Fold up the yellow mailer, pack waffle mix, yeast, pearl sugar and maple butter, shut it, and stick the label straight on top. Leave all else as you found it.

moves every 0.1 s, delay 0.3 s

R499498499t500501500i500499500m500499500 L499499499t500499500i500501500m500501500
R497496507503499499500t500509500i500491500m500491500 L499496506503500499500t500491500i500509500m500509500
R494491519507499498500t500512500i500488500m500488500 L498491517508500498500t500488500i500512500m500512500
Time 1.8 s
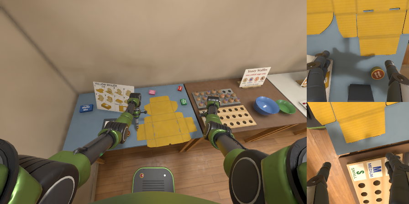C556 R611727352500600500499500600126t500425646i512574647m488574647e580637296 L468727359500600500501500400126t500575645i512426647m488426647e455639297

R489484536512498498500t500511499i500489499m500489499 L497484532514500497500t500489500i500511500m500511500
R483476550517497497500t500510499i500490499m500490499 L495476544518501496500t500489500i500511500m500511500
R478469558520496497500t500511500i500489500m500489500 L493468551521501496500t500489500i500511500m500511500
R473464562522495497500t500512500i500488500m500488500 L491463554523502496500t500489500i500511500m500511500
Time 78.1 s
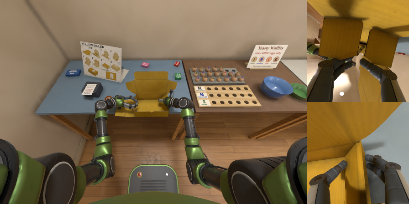C556 R525680378491576564599511501043t500466646i512524647m488528646e556656259 L470670366596527508488512599016t500514643i512482646m488480646e442656261

R504502500501500490500t500530488i500478491m500478492 Lt500502501i500499500
R504500499501500496500t500519493i500481492m500486495
R505499499502500500500t500520493i500476491m500484495 L500499499
R505498499502500502500t500520493i500476491m500484495
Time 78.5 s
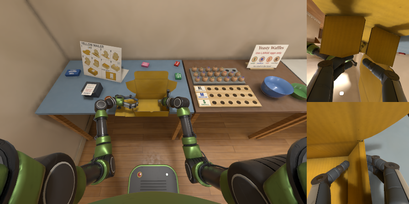C556 R526682378503576565600495501027t500476643i512519645m488520644e555656259 L470668366596526508489512599022t500520645i512481647m488480646e442655260

R505499499501500503500i500477491m500485495
R504499499501500503500t500518493i500479492m500486495
Rt500514495i500484494m500491497
Rt500517493i500483493m500489496
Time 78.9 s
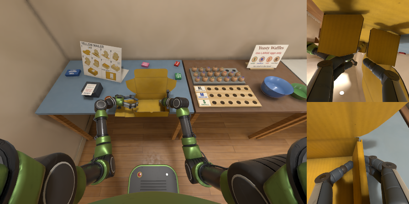C556 R528682379505575566600492501005t500486641i512509643m488509642e555656258 L470668366596526508489512599024t500521646i512480647m488480646e442656261

Rt500513495i500487495m500493498
Rt500510496i500489495m500495498 Lt500501499
Ri500489495
Rt500512496i500487495m500492497
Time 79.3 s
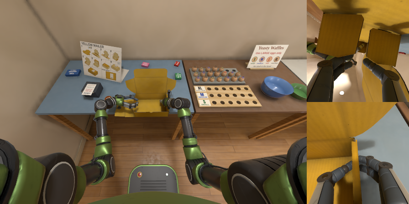C556 R528682379504575566600494501004t500486642i512507644m488507642e555656258 L470668366596526508489512599024t500521646i512480647m488480646e442656261

hold
Lt500501501
R500499500501499500500t500514495i500486494m500491497
R500500499505499498500
R500500498509499496500
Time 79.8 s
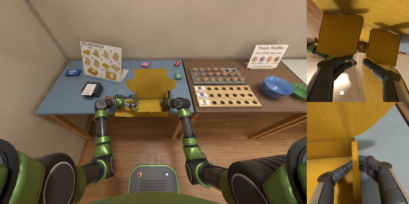C556 R529682379503575566600495501004t500486643i512507645m488507643e555656258 L470668366596526508489512599024t500521645i512480647m488480646e442656261

R500502498510499496500t500515494i500484493m500490495
R500503500509499497500
R500505501
R500507501504500500500t500517492i500481490m500488494
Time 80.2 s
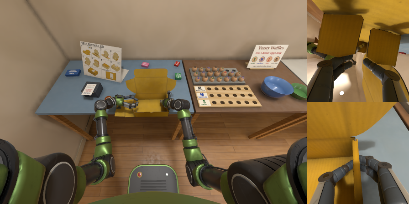C556 R528682379505570571600492501004t500486643i512508646m488507644e555657255 L470668366596526508489512599024t500521645i512480647m488480646e442656261

R500508501t500520490i500479489m500486493
R500507501504500500500t500523488i500477487m500484492
Rt500522489i500477488
hold
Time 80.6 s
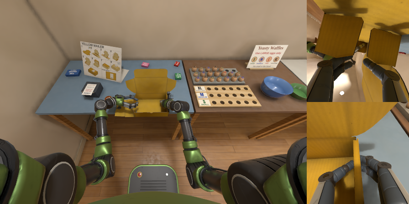C556 R528682379505569573600491501004t500486643i512507646m488506643e555657255 L470668366596526508489512599024t500521645i512480647m488480646e442656261

hold
hold
R500507501507499500500t500517492i500482491m500488494
R500508502509499500500t500506498i500494498m500496499
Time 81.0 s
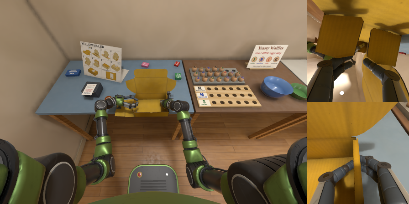C556 R528682379505569572600491501003t500486643i512507646m488506643e555657255 L470668366596526508489512599024t500521645i512480647m488480646e442656261

R500509503511499500500t500499500i500501500m500501500
R500511504512499500500t500498500i500502500m500502500
Rt500497500i500503500m500503500
Rt500496500i500503500m500503500
Rt500492501i500513500m500511502
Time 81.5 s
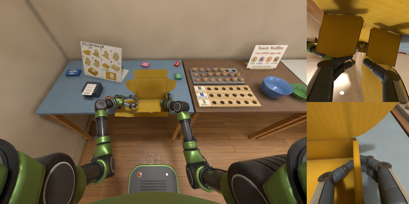C556 R528682380505566575600491501007t500485644i512509646m488508644e556657255 L470668366596526508489512599024t500521646i512480647m488480646e442656262

Rt500494501i500512500m500511502
Rt500497501m500509502
Rt500499501m500505501
R500512501507499499500t500499501m500503501 L501498500t500504500i500496500m500495500
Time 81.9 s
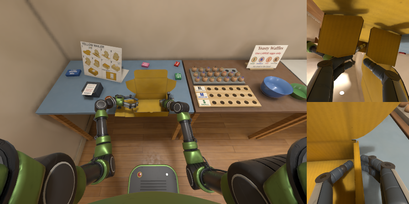C556 R528682381505565576600491501023t500478644i512519646m488517645e556657254 L470668366596526508489512599024t500522646i512480647m488480646e442656262

R500507501 L501490500t500511500i500489500m500488500
R499503501507498499500 L501481500
R499502501m500501500 L501477501
L498478500499499501500
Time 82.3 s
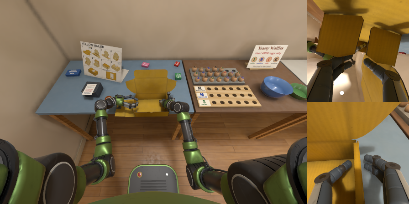C556 R529681381505564576600491502029t500476645i512523646m488522646e556657254 L470667366596526508489512599033t500526646i512476647m488476646e442656262

L484483499492495505500
L468489498484490509500i500499500
L453495498477486514500
L448502499474484516500
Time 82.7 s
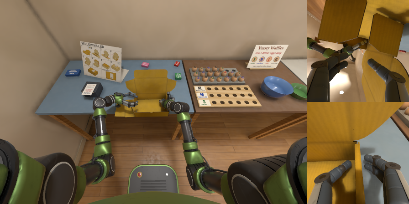C556 R528681380504563578600491503030t500476645i512523646m488523646e556657253 L470662366596527508488513598046t500532646i512469647m488469646e441655262

L454515499480487513500
L465529499
L482540499494496503500
L499542499
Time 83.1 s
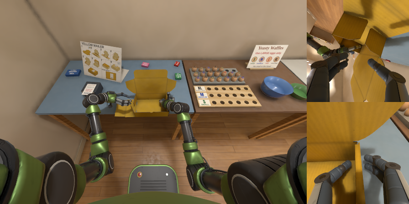C556 R528681381504562579600491503030t500476645i512523646m488523646e556657253 L456661366590542513472532590047t500532646i512469647m488469646e440655264

L516534500
L529522500500500501500
L537511500
L540505500
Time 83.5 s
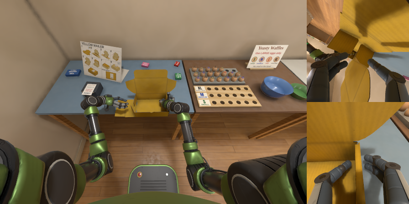C556 R528681381504562579600491503030t500476645i512523646m488523646e556657253 L451672366587546514466538586047t500532646i512469647m488469646e439655264

L537502500
L532501500
L523501499m500499501
L513500499
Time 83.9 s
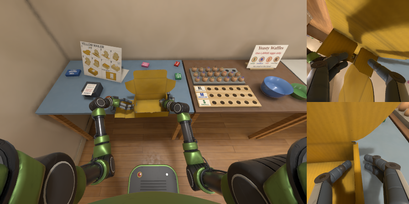C556 R528681381504562579600491503030t500476645i512523646m488523646e556657253 L463676366587547514466538586047t500532646i512469647m488469646e442656260

L494498499
L478497499m500501500
L476497499
L483498499
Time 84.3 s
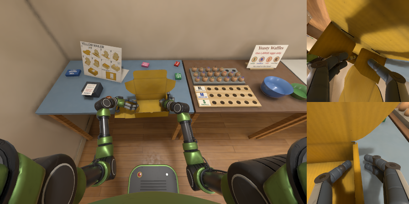C556 R528681381504562578600491503030t500476645i512523646m488523646e556657253 L468676366587547514466538586047t500533646i512469647m488468647e443656259

hold
hold
hold
hold
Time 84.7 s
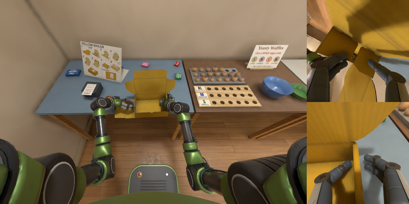C556 R528681381504562579600491503030t500476645i512523646m488523646e556657253 L462676366587547514466537586047t500533646i512469647m488468647e442656260

hold
hold
L501500501
hold
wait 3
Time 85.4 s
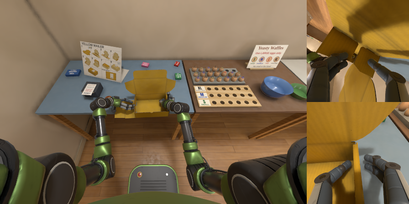C556 R528681381504562578600491503030t500476645i512523646m488523646e556657253 L461676366587547514466537586047t500533646i512469647m488468647e442656261

R500498499503498500500t500491500i500509500m500509500 L491491483491489491500
R499490498502497501500t500483500i500517500m500517500 L481483467482478483500
R499474493499497503500t500479500i500521500m500521500 L474479457475468475500
R500459485495498505500 L474480456471463472500
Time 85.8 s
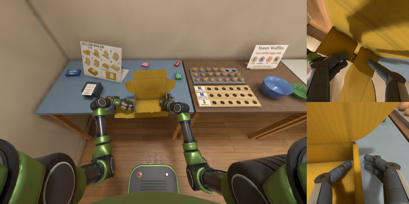C556 R528681381504562578600491503031t500476645i512523646m488523646e556657253 L462676366587547514466538586047t500533646i512469647m488468647e442656261

R502448479491499506500m500509500 L475487458469461470500
R499447477488500506500 L475496461468461469500
R478457481483497502500 L475504462468461469500
R455474487479493497500 L473510463469461469500
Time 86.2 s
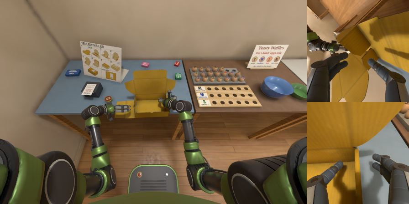C556 R527673378499564577600494506072t500455646i512544647m488544647e556657253 L454669354589530534455567558047t500533646i512469647m488468647e444657248

R441503493474489492500 L473522463470462470500
R441529498472487489500 L474533466472465473500
R453549500476489491500 L481541476480475480500
R467559500483492493500 L489541488
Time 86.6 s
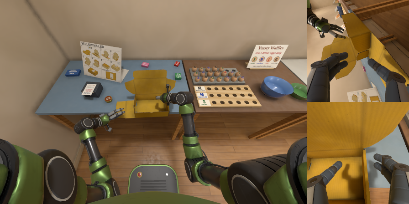C556 R519661372495577564599497511075t500453646i512545646m488546647e554656260 L446670343576519562467594513047t500533646i512469647m488468647e451657234

R482557499 L497530503
R491548499 L501517515498498499500
R498532498 L502505524
L501499528
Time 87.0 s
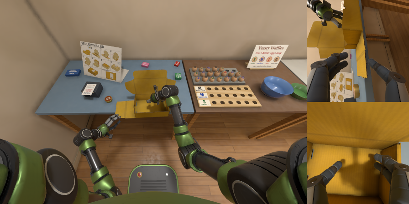C556 R505678372498591542597491524075t500453646i512545646m488546647e548652274 L439683336562518577488598486047t500533646i512469647m488468647e458655226

L500498525
Rt500497501 L499499520
L499499512
Rt500496501
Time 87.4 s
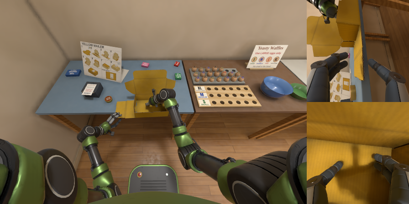C556 R503683373496591542597493524073t500455645i512545646m488546647e548652274 L440685344561519577488598485047t500533646i512469647m488468647e455656231

hold
Rt500495501
hold
hold
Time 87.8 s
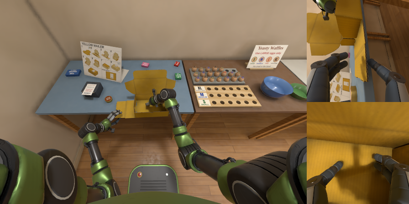C556 R504683373495591542597494525073t500455645i512545646m488546647e548652274 L439684348561519577488598485047t500533646i512469647m488468647e452657234

Rt500494501 L500492502
L500484504498500497500
Rt500494501 L497475506489493485500
Rt500493501m500501500 L495471508479486470500
L493470510472479456500
L494472512470475447500
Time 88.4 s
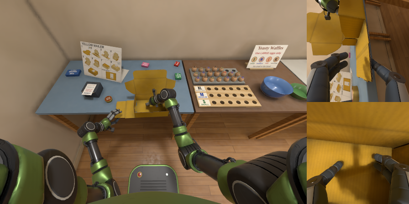C556 R504683373495591542597494525074t500454645i512545646m488545647e548652274 L439681349561519577492598482047t500533646i512469647m488468647e451657235

Rt500493501m500502500 L498476513470476443500
R500511498499500496500 L502479513470480441500t500498500
Rt500492501 L508482514469485441500
Rm500499500 L513486515467489442500
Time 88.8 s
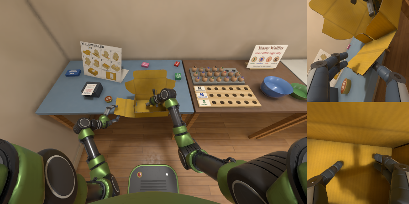C556 R504683373495591542597494525074t500454645i512545646m488546647e548652274 L437671352549515586547579460048t500534646i512469647m488468647e449658240

Rm500499500 L520489514463492444500t500498500
L525492513460494446500
Rt500491501 L530494511455494450500
L534495510450493454500
